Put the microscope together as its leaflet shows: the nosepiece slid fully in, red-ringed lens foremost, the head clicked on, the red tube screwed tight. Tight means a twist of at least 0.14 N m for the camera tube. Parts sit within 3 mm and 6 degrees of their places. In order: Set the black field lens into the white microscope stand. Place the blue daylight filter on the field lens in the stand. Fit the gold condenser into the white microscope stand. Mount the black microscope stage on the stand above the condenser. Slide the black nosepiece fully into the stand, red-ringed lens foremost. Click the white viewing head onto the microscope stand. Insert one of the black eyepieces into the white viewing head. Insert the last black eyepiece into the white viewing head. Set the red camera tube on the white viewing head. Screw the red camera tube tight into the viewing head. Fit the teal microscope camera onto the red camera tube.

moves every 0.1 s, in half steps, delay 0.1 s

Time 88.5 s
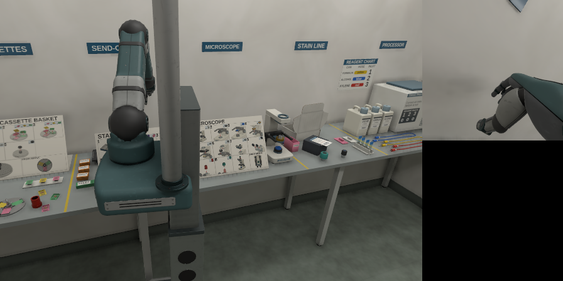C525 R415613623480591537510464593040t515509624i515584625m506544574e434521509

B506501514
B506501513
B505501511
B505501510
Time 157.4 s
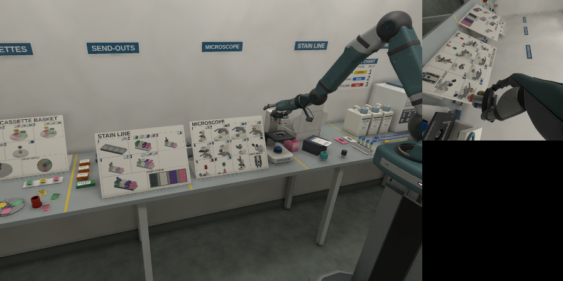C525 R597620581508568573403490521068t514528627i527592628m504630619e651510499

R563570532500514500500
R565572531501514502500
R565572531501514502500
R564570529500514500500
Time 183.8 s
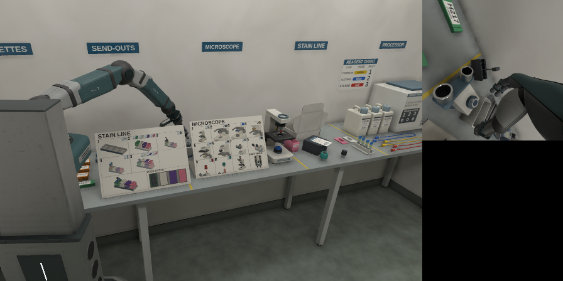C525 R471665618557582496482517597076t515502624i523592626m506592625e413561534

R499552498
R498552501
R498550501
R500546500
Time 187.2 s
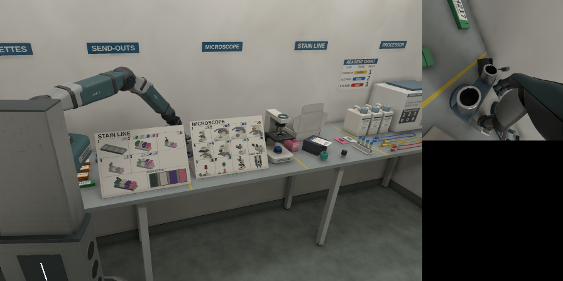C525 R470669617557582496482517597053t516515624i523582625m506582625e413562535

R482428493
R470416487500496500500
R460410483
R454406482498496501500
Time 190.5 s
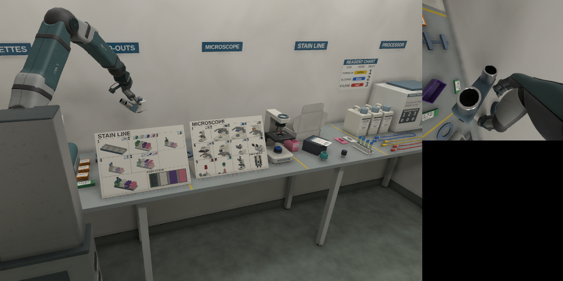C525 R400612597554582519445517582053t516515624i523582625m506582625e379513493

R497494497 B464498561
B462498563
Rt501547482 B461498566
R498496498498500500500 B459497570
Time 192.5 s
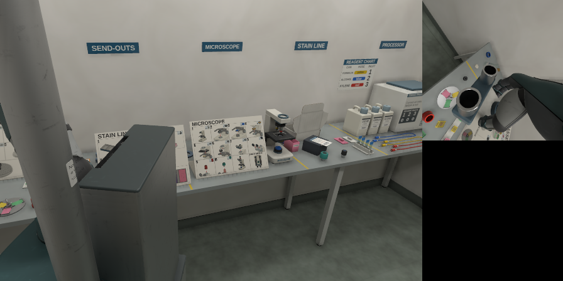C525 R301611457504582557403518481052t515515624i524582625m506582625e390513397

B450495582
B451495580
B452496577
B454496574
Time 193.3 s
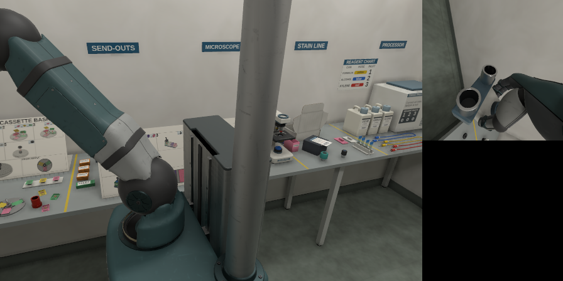C525 R319611382476582551425518436052t515515624i524582625m506582625e423513373

R500496500 B461497561
B463497558
Rt505547482 B466498553
B468498549
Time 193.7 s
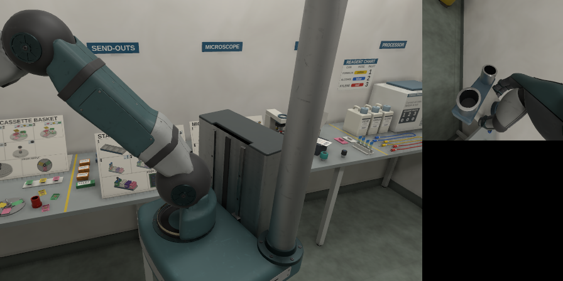C525 R333611360467582546437518424053t515515624i524582625m506582625e439513369

R500496500 B469498546
B471498543
B474499538
B477499533
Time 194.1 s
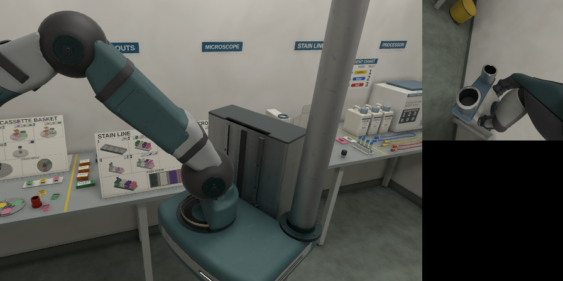C525 R350611342460582541450518415053t516515624i524582625m506582625e452513367

B479499530
B482499527
R502496500 B484499523
B487499520
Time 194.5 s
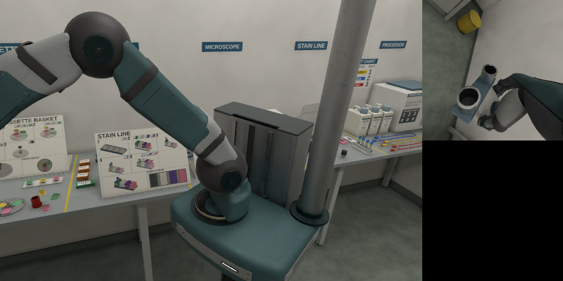C525 R359611334457582537457518412053t516515624i524582625m506582625e460513368

B490500515
B493500511
B495500509
hold
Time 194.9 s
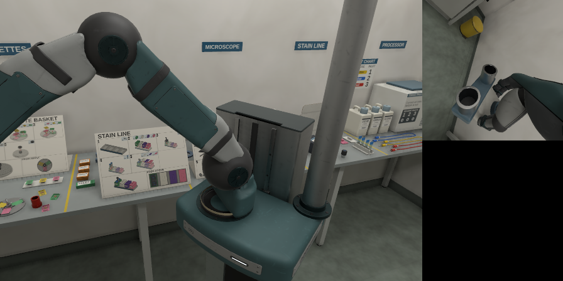C525 R363611331456582536460518410053t516515624i524582625m506582625e464513369

R502496500 B497500502
B494500500
B489500497
B483500493
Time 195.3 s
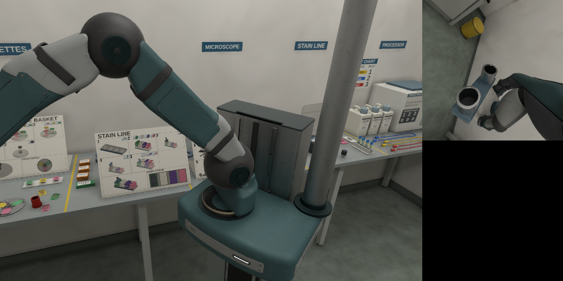C525 R365611333456582536460518410053t516515624i524582625m506582625e465513370

B477500489
B472500485
B468501481
B463501479
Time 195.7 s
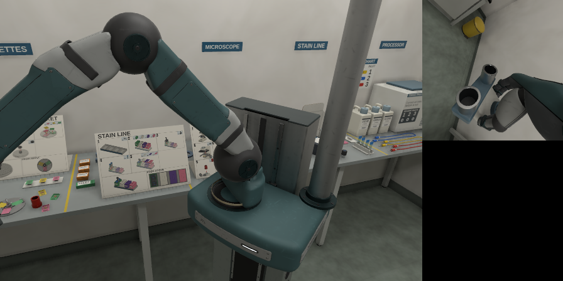C525 R370611345457582537458518411053t516515624i524582625m506582625e471513381

B458501479
B453501478
B449502476
B446502475
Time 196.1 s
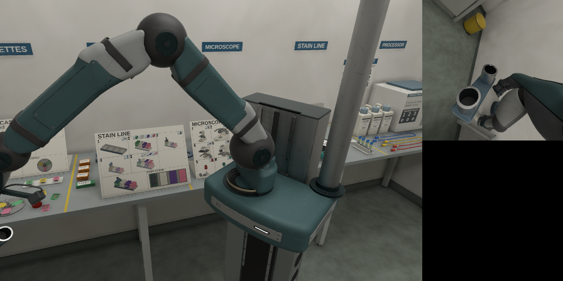C525 R380611369459582539453518413053t516515624i524582625m506582625e482513399

B442502475
R502496500t502547483m499474493 B438503475
B435503474
B433503476
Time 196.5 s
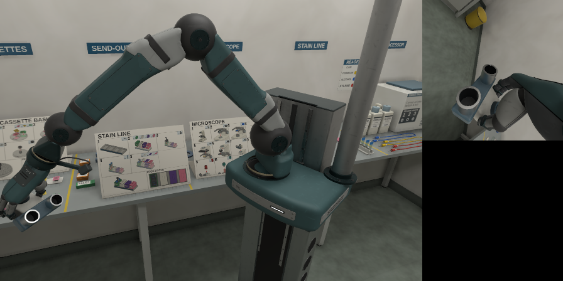C525 R396611405462582542446518418052t516515624i523582625m506582625e498513423

B431503477
B429503476
B427503476
B426503476
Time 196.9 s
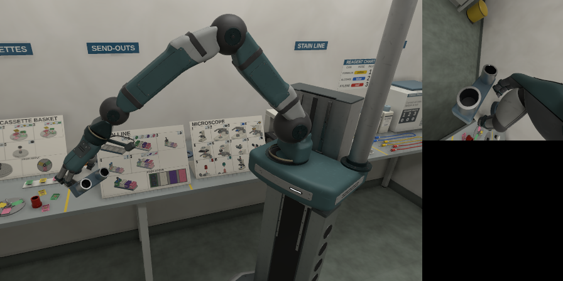C525 R413611435465582545441518422053t516515624i523582625m506582625e519513448

B425503475
B425503475
B425502476
B425502476
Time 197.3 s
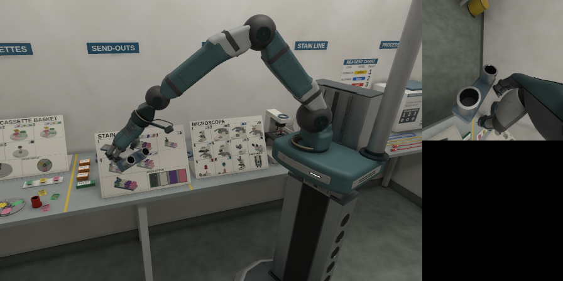C525 R437611468469582548435518427053t516515624i523582625m506582625e544513473

B426502474
B427503474
B429502476
B430502477
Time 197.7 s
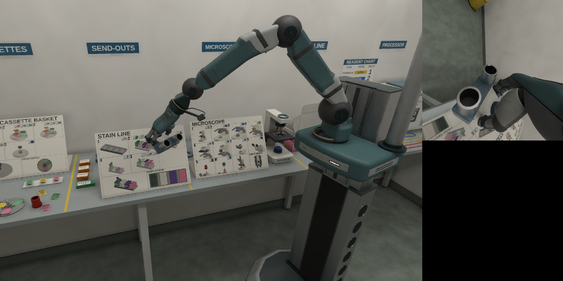C525 R463611500473582550429518432053t515515624i523582625m506582625e570513496

B433502477
B435502477
B438502480
B441502481
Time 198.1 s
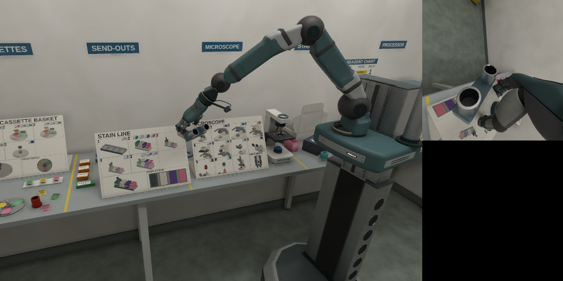C525 R488611526476582552424518437053t515515624i523582625m506582625e594513514

B445501482
R501496496 B449501485
B453501485
B457501486
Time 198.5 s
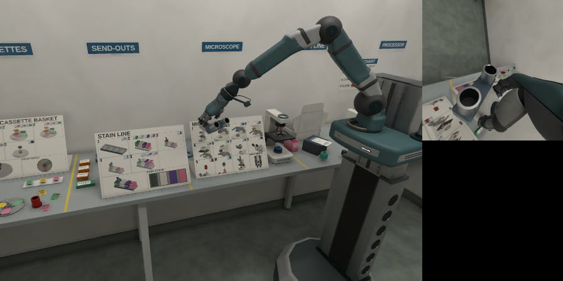C525 R509611545479582553421518442053t515515624i523582625m506582625e614513528

B462501489
B467500491
B472500493
B476500494
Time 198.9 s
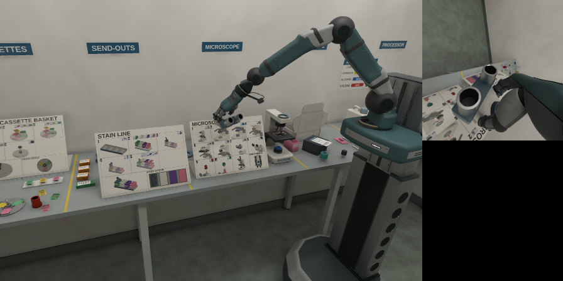C525 R523611556481582554419518444053t515515624i523582625m506582625e628513536

B481500495
R500496500 B487500496
B493500497
hold
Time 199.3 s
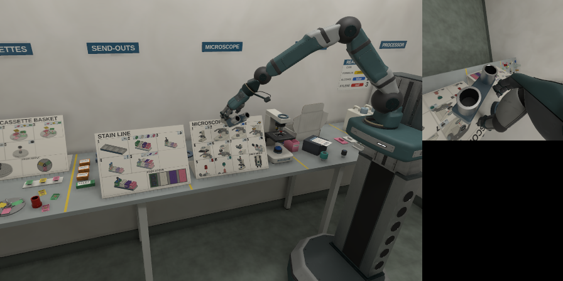C525 R529611560482582554418518445053t515515624i523582625m506582625e634513538

B499500498
hold
B498500497
B496500497
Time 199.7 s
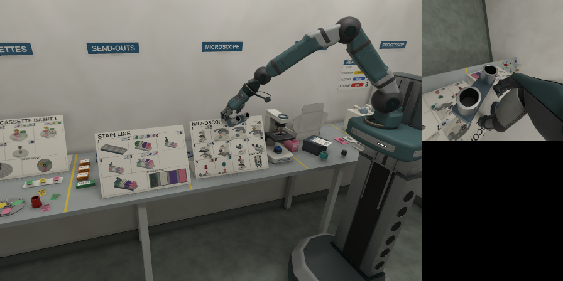C525 R530611561482582554418518446053t515515624i523582625m506582625e634513539

B495500497
B495500498
B494500498
B493500498
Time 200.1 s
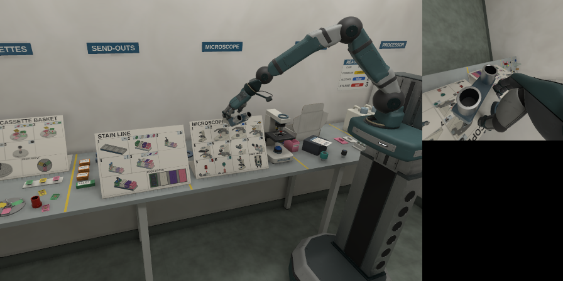C525 R532611563483582554418518446053t515515624i523582625m506582625e637513540

B493500498
B492500497
B491500497
B490500497
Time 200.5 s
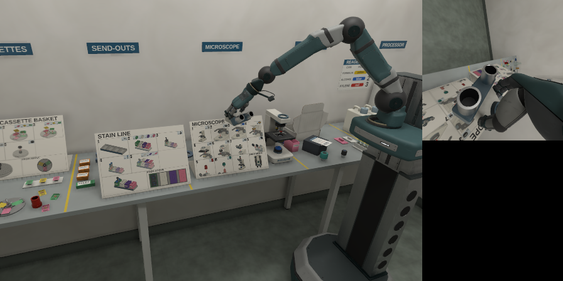C525 R536611566483582554417518447053t515515624i523582625m506582625e640513542

B490500497
B490500496
B490500496
B490500496
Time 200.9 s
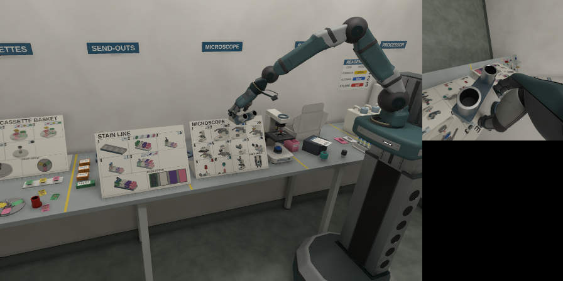C525 R540611569484582554417518448053t515515624i523582625m506582625e644513544

B489500497
B489500497
B489500496
B489500496
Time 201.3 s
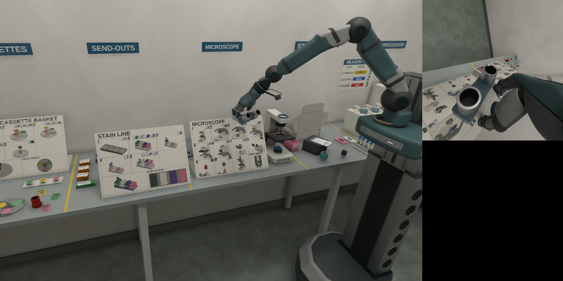C525 R545611572484582555416518449053t515515624i523582625m506582625e648513546

B489500496
B490500496
B490500496
B491500497
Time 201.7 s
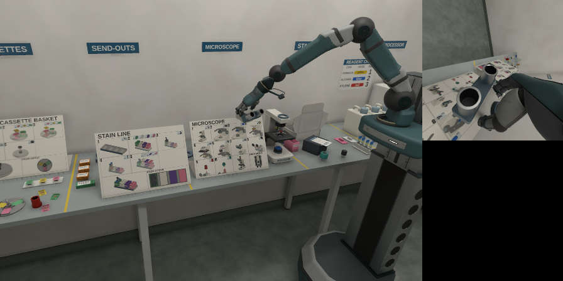C525 R549611576485582555415518450053t515515624i523582625m506582625e653513549

B491500497
B492500497
B492500497
B493500497
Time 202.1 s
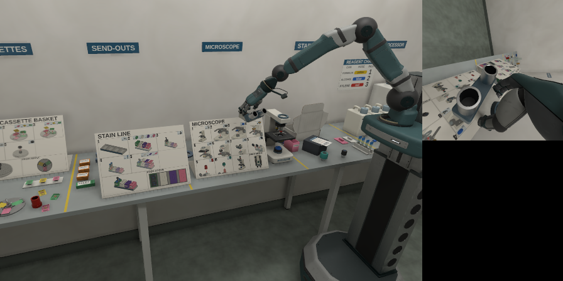C525 R554611579485582555415518451053t515515624i523582625m506582625e656513550

B493500497
B494500498
B495500498
B497500498
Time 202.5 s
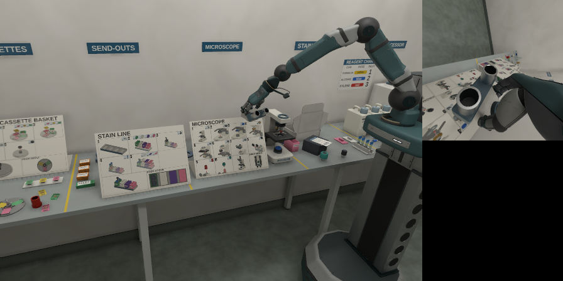C525 R556611580486582555415518451053t515515624i523582625m506582625e659513551

B498500499
B498500499
hold
hold
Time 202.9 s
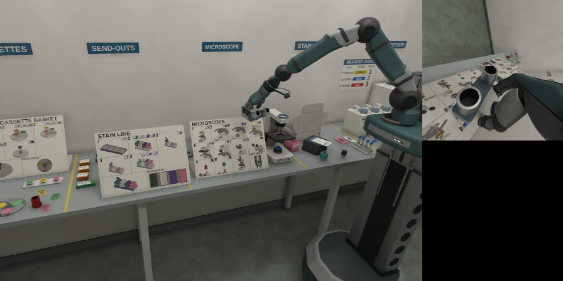C525 R557611581486582555414518451053t515515624i523582625m506582625e660513552

hold
hold
hold
hold
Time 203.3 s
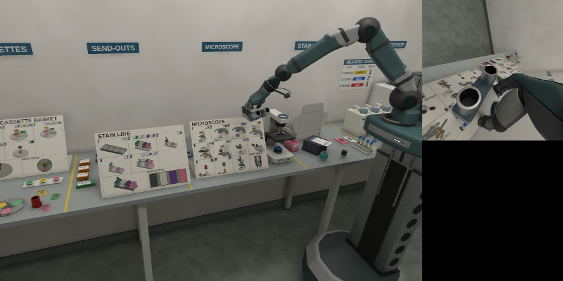C525 R557611581486582555414518451053t515515624i523582625m506582625e660513552

hold
Rt502547482
hold
hold
hold
